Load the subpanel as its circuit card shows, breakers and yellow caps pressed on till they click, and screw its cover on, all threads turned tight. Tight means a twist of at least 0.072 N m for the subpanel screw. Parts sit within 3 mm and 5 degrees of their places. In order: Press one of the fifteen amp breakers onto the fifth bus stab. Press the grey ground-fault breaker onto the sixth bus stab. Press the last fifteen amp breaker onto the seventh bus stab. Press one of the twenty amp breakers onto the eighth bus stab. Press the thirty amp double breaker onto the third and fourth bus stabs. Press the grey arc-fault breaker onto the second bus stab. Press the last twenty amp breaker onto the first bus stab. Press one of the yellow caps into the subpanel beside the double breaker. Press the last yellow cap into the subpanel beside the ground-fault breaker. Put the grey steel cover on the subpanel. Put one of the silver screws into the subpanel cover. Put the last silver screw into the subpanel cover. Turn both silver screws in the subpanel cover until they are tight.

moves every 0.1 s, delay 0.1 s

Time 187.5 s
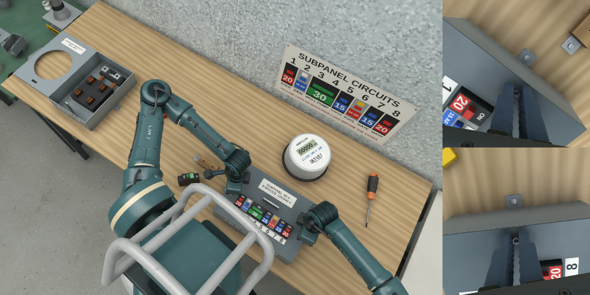C566 R567773297500600499445499416016e600701233 L511773335500600499522501598014e452705380

hold
R500500500499486500500e499495503 L500500500500487500500
R500500500499463500500 L500500500500463500500
R500500501500445500500 L500500500500445500500
R500500500500439500500 L500500500501439500500e499502501
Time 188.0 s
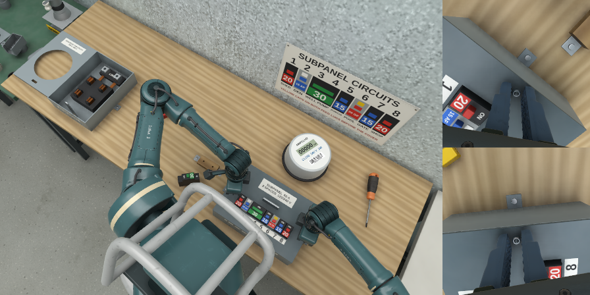C566 R567773297501600499475499403014e600700233 L511773335500600499489501599013e452706380

R500500500500439500500 L500500500501439500500
R500500500500439501500 L500500500500439500500
R500500500500439501500 L500500500500438500500e498501501
R500500500500438500500e500499500 L500500500500438501500
R500500500500438500500 L500500500500438501500
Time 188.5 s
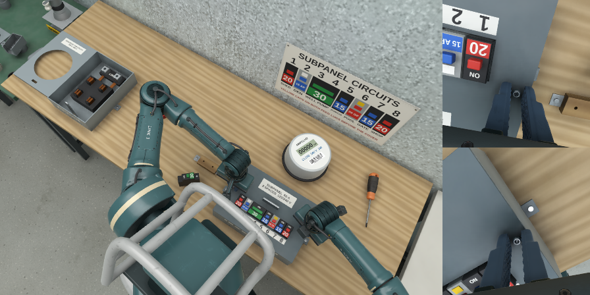C566 R567773297500600499576499435014e600700233 L511772335501600499406501534013e451706380

R500500500500438500500 L500500500500438501500
R500500500500438501500e500497499 L500500500501438500500
R500500500500438501500 L500500500501438500500e500501500
R500500500500439500500 L500500500500439500500
R500500500500438500500 L500500500500438500500
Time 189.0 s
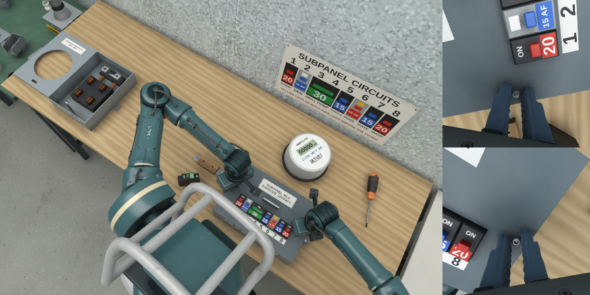C566 R567773297500600499591500541014e600699233 L511772335500600499429500430013e451708380

R500500500500439500500 L500501500500439501500
R500500500500439500500 L500500500500439501500e501500500
R500500500500439501500 L500500500501439500500
R500500500500438501500e500497499 L500500500501438500500
R500500500500438500500 L500500500500438500500
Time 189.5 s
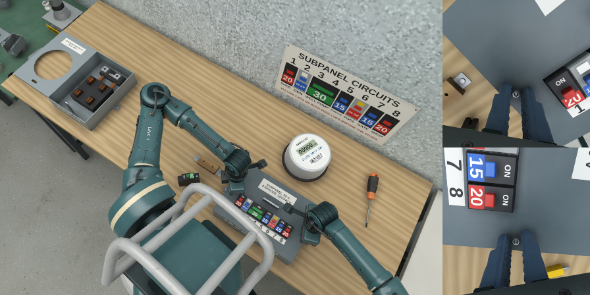C566 R567773297500600499503501600014e600700233 L511773335500600499532499405013e451710379

R500500500500439500500 L500500500500439500500
R500500500500438500500 L500500500500438500500
R501500500500439500500 L500500500500439500500e500502499
R500500500500439500500 L500500500500439501500
R500500500499439500500 L500500500500439500500
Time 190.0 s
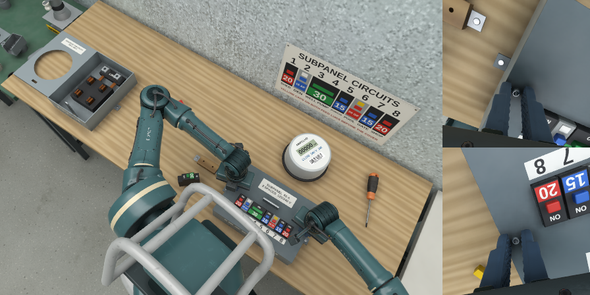C566 R568773297501600500411501546014e600700233 L511772335500600499599500488013e451712379

R500500500499452500500 L500500500500452500500
R500500500500475500500 L500500500500475500500
hold
hold
hold
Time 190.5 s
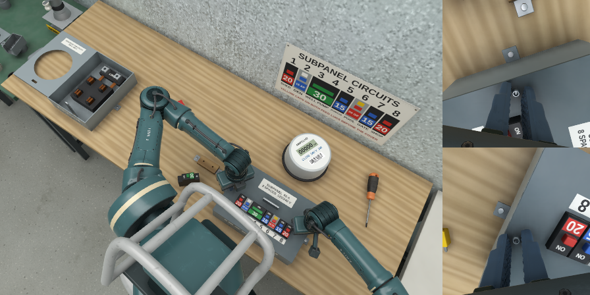C566 R567773297501600499400501493014e600701233 L511772335500600499591500542013e450713379

hold
hold
hold
R500500499
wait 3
R500500500500500500486 L500500500500500500486
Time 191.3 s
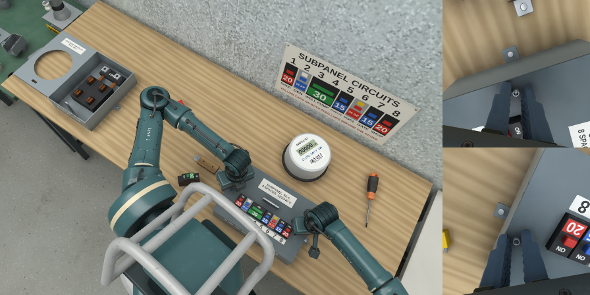C566 R567773297501600499400501493014e600701233 L511772335500600499591500541013e450713379

hold
L500500500
hold
R500500500500513500500e499497501 L500500500500513500500e501496500
R500500500500537500500 L500500500500537500500
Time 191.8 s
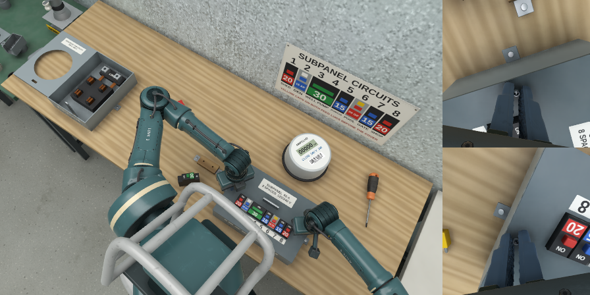C566 R567773297501600499400501500007e600700233 L511772335500600499594500535007e450712379

R500500500500555500500 L500500500500555500500
R500500500500560500500 L500500500500560500500
R500500500500562500500e500498501 L500500500500562500500e501496501
R500500500500562499500 L500500500499562500500
R500500500500562499500 L500500500499562500500
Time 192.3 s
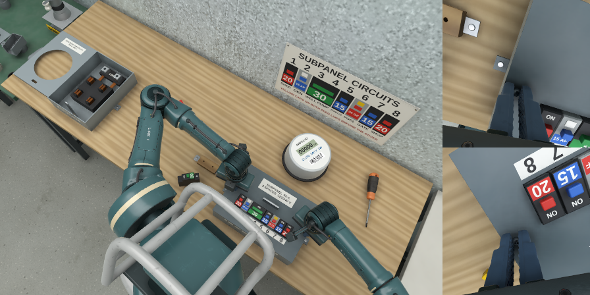C566 R567773297500600499451501587007e600700233 L511773335500600499576500435007e451711379

R501500500500561500500 L500500500499561499500e501495499
R501500500500562500500 L500500500500562499500
R501500500500563500500 L500500500500562499500
R501500500500562499500e500498500 L500500500500561500500
R501500499500561499500 L500500500500561500500
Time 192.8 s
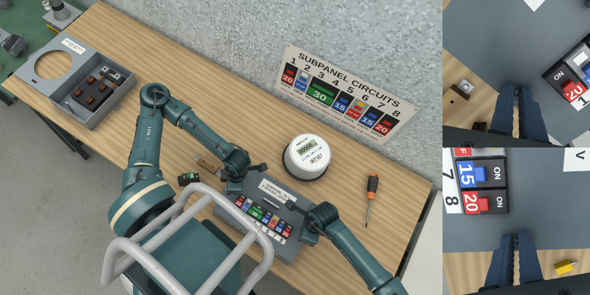C566 R567773297500600500557500582008e600700233 L511773335501600499476500403007e451709380

R500500499500562499500 L500500500499562500500e501494500
R500500499500562500500 L500500500499562500500
R500500499500561500500e500498500 L500500500500561500500
R500500499499562500500 L500500500500562500500
R500500499499561500500 L500500500500561500500
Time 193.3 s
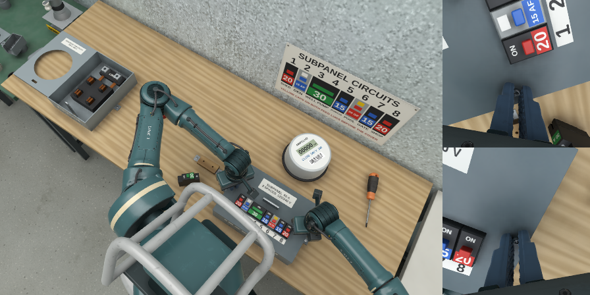C566 R567773297500600500599500484008e600700233 L511773335500600499402500480007e451707380

R500500499500562500500 L500500500500562500500
R500500499500562500500e499498502 L500500499499562500500
R500500499499561500500 L500500499499561500500
R499500499499561500500 L500500500499561500500
R499500499500562500500 L500500500499562500500e500496501
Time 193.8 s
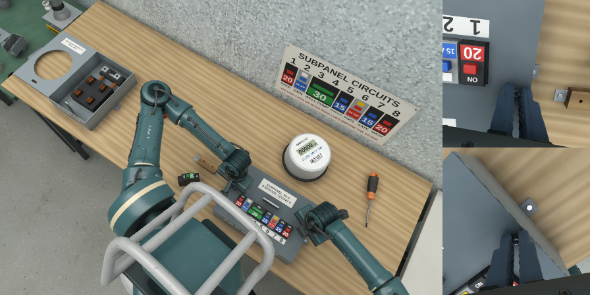C566 R568773297500600499529499404008e600700233 L511773335500600499439501579007e452706380

R499500500500562500500 L500500500499562500500
R499500500499561500500 L500500500500561499500
R499500500499548500510 L500500500500548499510
R499500500500524500506e499498502 L500500500499525500506
R500500500 Le500496500
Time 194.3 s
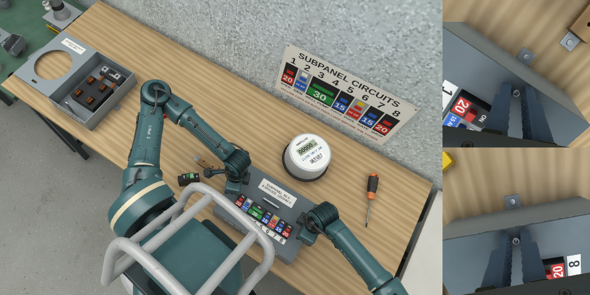C566 R567773297500600499444500417017e600700233 L511773335500600499524501597014e452705380

L500500500
R500500500500487500500 L500500500501487500500
R500500500500465500500 L500500500501464500500
R500500500500448500500 L500500500500448500500
R500500500500442500500e500499500 L500500500500442500500
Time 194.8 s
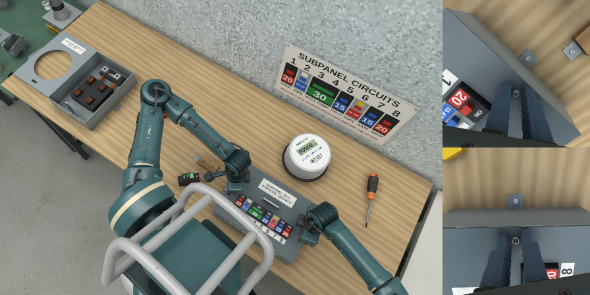C566 R567773297500600500484500401014e600701232 L511772335500600499481501598013e452705380

R500500500500441500500 L500500500500441500500
R500500500500441500500 L500500500501441500500e500500501
R500500500500442500500 L500500500501441501500
R500500500500441500500 L500500500500441501500
R500500500499441500500e500498501 L500500500500441500500
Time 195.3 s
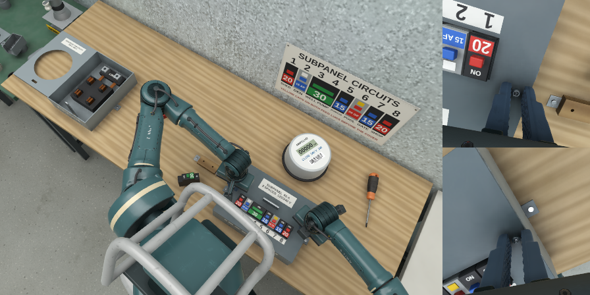C566 R567773297501600500579499438014e600701233 L511772335500600499405500530013e452707380

R500500500499441500500 L499500500501441500500
R500500500500441500500 L500500500501442500500
R500500500500441501500 L500500500500442500500e499501500
R500500500500442501500e500497499 L500500500500442500500
R501500500500441500500 L500500500500440500500
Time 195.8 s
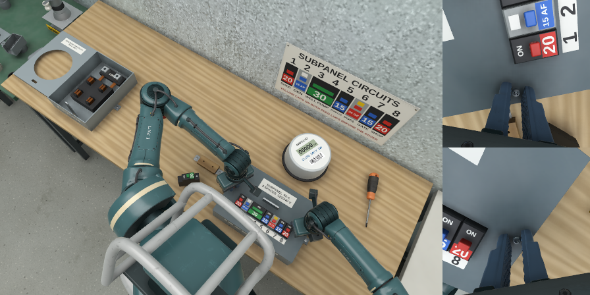C566 R567773297500600499591500540014e600700233 L511772335501600499428500430013e451708380

R500500500500442500500 L500500499500441500500
R500500500500441500500 L500500500500441501500e500502500
R500500500500441501500 L500500500500442501500
R500500500500441501500 L500500500500441500500
R500500500500441500500 L500500500501441500500e500502500
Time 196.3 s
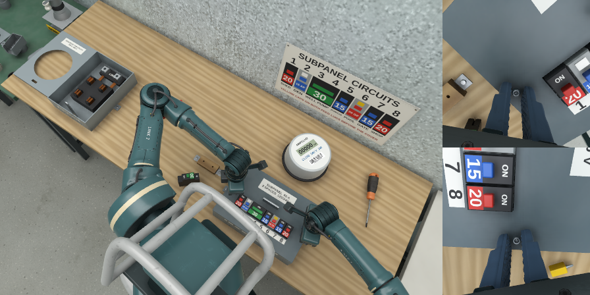C566 R567773297500600499508501600014e600700233 L511773335500600499527499404013e451710379

R500500500500442500500 L500500500501442500500
R500500500500442500500e499496502 L501500500500442500500
R500500500500442500500 L500500500500442500500
R500500500500441500500 L500500500500441501500e501501500
R500500500499441500500 L500500500500441500500
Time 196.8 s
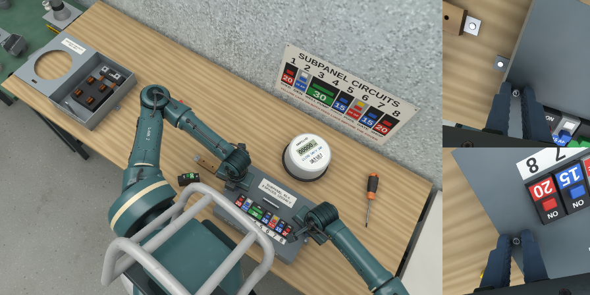C566 R567773297501600500417501556014e600700233 L511773335500600499597500477013e451711379

R500500500499453500486 L500500500500453500486
R500500500500476500500 L499500500500476500500
R500500500 L500500500
hold
R500500500500513500500 L500500500500513500500
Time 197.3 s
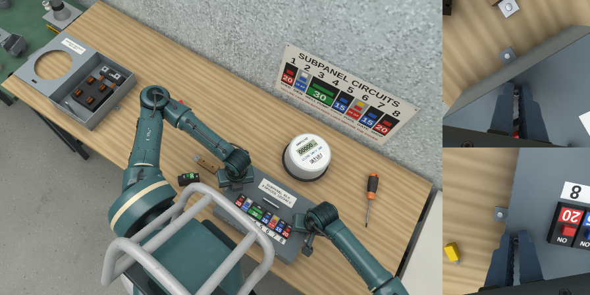C566 R567773297501600499401501516008e600700233 L511772335500600499598500520007e450712379

R500500500500536500500 L500500500500536500500
R500500500500552500500 L500500500500552500500e502496500
R500500500500558500500 L500500500500558500500
R500500500500559500500e499497502 L500500500500559500500
R500500500500559500500 L500500500499559500500
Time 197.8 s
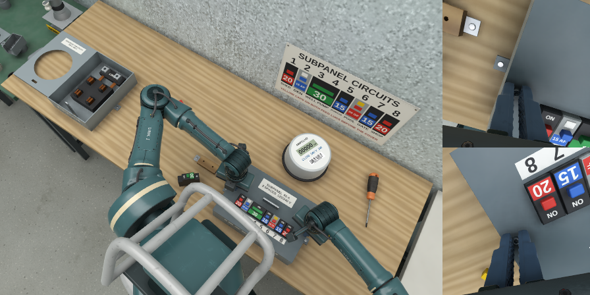C566 R567773297500600499448501586007e600700233 L511773335500600499578500438007e451711379

R500500500500559500500 L500500500499559500500e501495500
R500500500500558499500 L500500500499558500500
R500500500500559499500 L500500500500559499500
R500500500500559500500 L500500500499559499500
R500500500500559500500e500498500 L500500500499559500500e501495500
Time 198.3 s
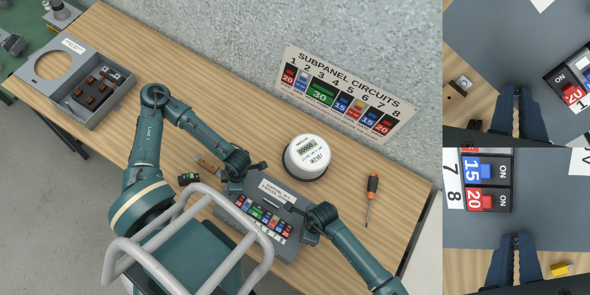C566 R567773297501600499551500586007e600700233 L511773335501600499483499402007e451709380

R500500500500559500500 L500500500500559500500
R500500499500559500500 L500500500500559500500
R500500499500559500500 L500500500500559500500
R500500499500558500500 L500500500500558500500
R500500499499559500500e500499501 L500500500499558500500e501495501
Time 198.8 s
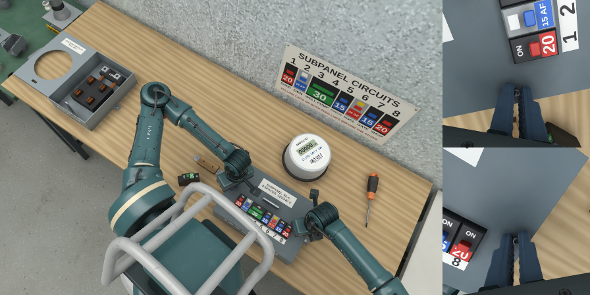C566 R567773297500600500600500498007e600701232 L511773335500600499405500467007e451708380

R500500499499560500500 L500500500499560500500
R500500499500560500500 L500500500499560499500
R500500499500559500500 L500500500500559499500
R500500499499559500500e500497500 L500500500500559500500e502496501
R500500500499559500500 L500500500500559500500
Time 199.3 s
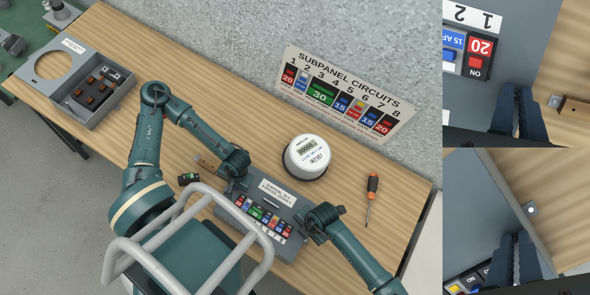C566 R567773297500600500545500411007e600700232 L511773335500600499427501568007e452706380

R500500500500559500500 L500500500499559500500
R500500500500559499500 L499500500499560500500
R500500500500559500500 L500500500499559500500e500496500
R499500500500547500500 L500500500500546500500
R500500500500524500500 L500500500500523500500
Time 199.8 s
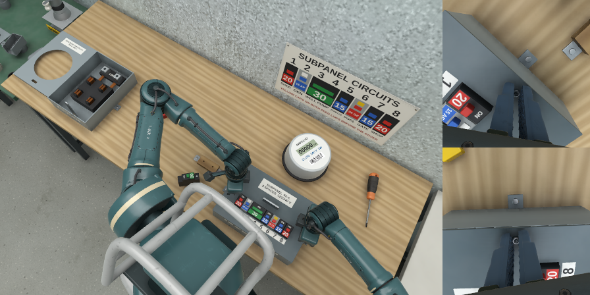C566 R567773297500600500449500414008e600701232 L511773335500600499517501598007e452705380

L500500500500508499500
hold
L500500500500500500500
R500500500500500500518 L500500500500500500518
hold
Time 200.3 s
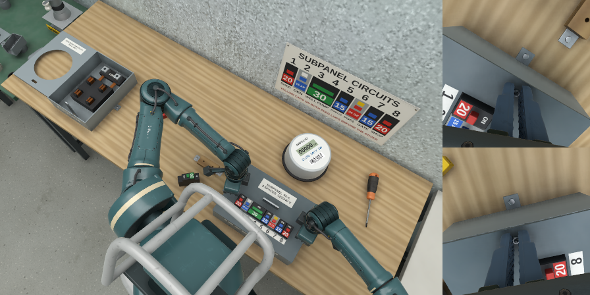C566 R567773297500600499443500418012e600701232 L511773335501600499524501597011e452705380

hold
hold
hold
hold
R500497500e499494502 L500497500
R500492500 L500492500
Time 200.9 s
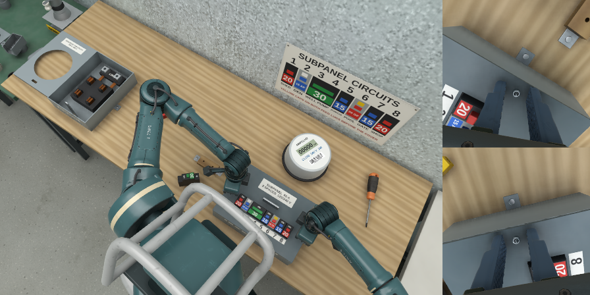C566 R567773297501600499443500418025e600700233 L511772335501600499524501597025e452704380

R501482499500500500505 L499482501500500500505
R504471497 L497472503
R507461495500500500512 L493462505500500501514
R511454493 L489454507
R513452491500500500512 L486452509500500500512
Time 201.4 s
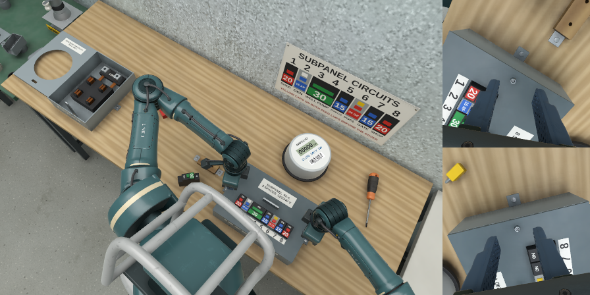C566 R570756295501600500443500418041e600692227 L508756337500600499524501597041e446698379

R513455491 L486456510
R512463492499500500505 L488464509500500501505e483486496
R509474495 L492475506
R505486497 L495486503
hold
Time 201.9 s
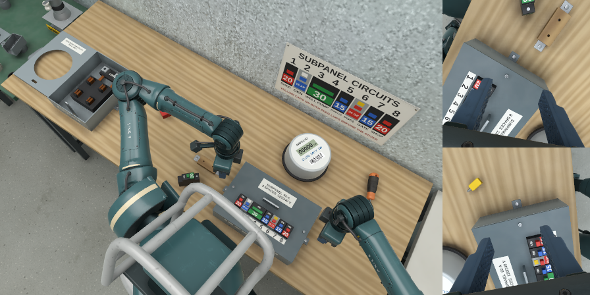C566 R575739292500600499443499418055e599686222 L503739340500600499524501597054e438692377

hold
hold
hold
R500500500 L500500500
hold
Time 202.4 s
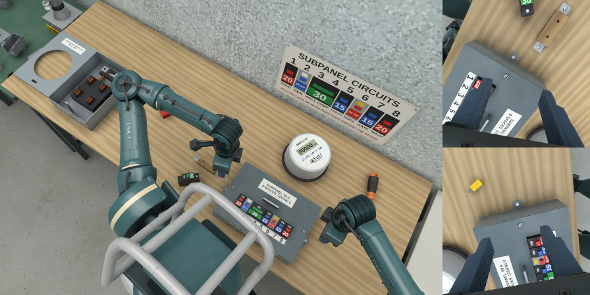C566 R576739292500600499443499418055e599686222 L503739341500600499524501597054e438692377

hold
hold
hold
hold
hold
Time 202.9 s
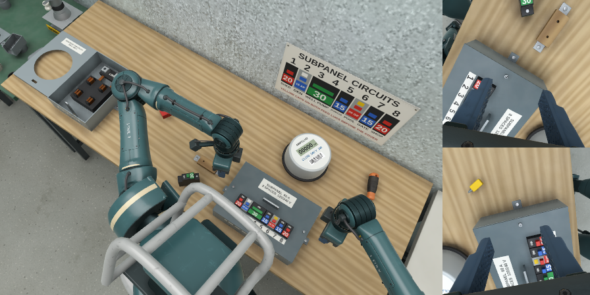C566 R576739292500600499443499418055e599686222 L503739341500600499524501597054e438692377

done
